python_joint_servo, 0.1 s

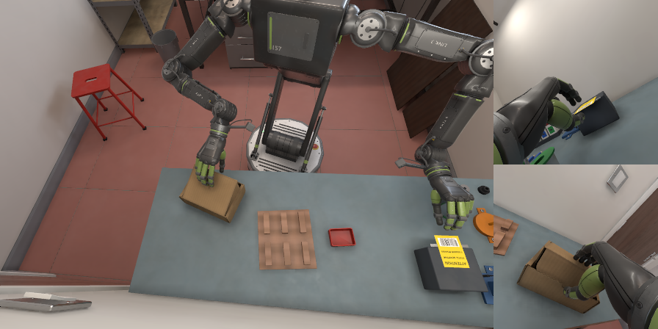R joints 55 36 -71 111 5 -72 78, 563 -94 97, 42 8 -90, 91 -3 42, 64, tips 14 9 124, 21 86 125, 4 88 125, -13 86 122, -28 87 109. L joints 30 89 -80 92 -65 -60 162, 455 603 89, 80 29 -52, -49 -18 -85, 23, tips 15 -28 124, 23 -66 125, 6 -65 125, -10 -40 66, -21 -39 59. Torso joints 372. Base. Camera 806 186 813, -40 -25 -88, -39 92 -8
right.servo_j([0.968, 0.626, -1.247, 1.940, 0.092, -1.264, 1.359])
right.gripper.move(0.064)
right.move_thumb(0.014, 0.009, 0.124)
right.move_index(0.021, 0.086, 0.125)
right.move_middle(0.004, 0.088, 0.125)
right.move_ring(-0.013, 0.086, 0.122)
right.move_little(-0.028, 0.087, 0.109)
left.servo_j([0.521, 1.555, -1.402, 1.608, -1.132, -1.044, 2.827])
left.gripper.move(0.023)
left.move_thumb(0.015, -0.028, 0.124)
left.move_index(0.023, -0.066, 0.125)
left.move_middle(0.006, -0.065, 0.125)
left.move_ring(-0.010, -0.040, 0.066)
left.move_little(-0.021, -0.039, 0.059)
torso.move(0.372)
base.move(0.000, 0.000, 0.000)

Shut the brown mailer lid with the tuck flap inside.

right.servo_j([1.032, 0.601, -1.247, 1.917, 0.298, -1.349, 1.298])
right.gripper.move(0.062)
right.move_thumb(0.015, 0.009, 0.124)
right.move_index(0.021, 0.085, 0.125)
right.move_middle(0.004, 0.086, 0.125)
right.move_ring(-0.013, 0.085, 0.122)
right.move_little(-0.027, 0.087, 0.110)
left.servo_j([0.528, 1.488, -1.393, 1.516, -1.162, -1.045, 2.852])
left.move_thumb(0.015, -0.027, 0.124)
left.move_ring(-0.010, -0.040, 0.065)
left.move_little(-0.021, -0.039, 0.060)
